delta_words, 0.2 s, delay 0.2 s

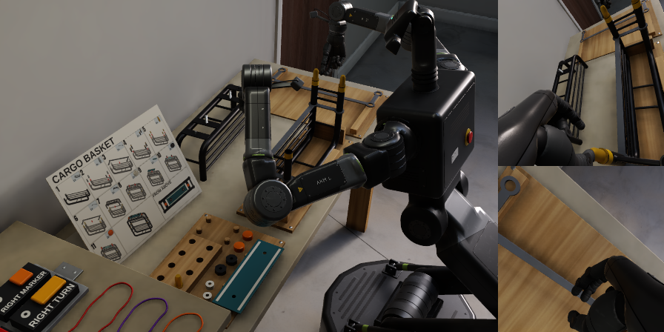R 279 1078 2024, -36 63 -69, 29 78 56, 19, tips 15 30 124, 24 64 126, 6 64 125, -10 41 66, -21 39 59. L 29 901 1386, -1 100 -1, 4 -1 -100, 18, tips 13 -24 124, 15 -69 126, 6 -43 74, -10 -41 66, -21 -39 59. Base. Camera 1180, 0 60 80, 100 0 0

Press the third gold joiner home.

R left 2 down 1 away 1 tipaway 0 close 1t500500500r500500500l499500499 L left 1 up 12 away 1 tipaway 0 close 2t503498501i500500500m500500500r500500500l500500499 B500500500
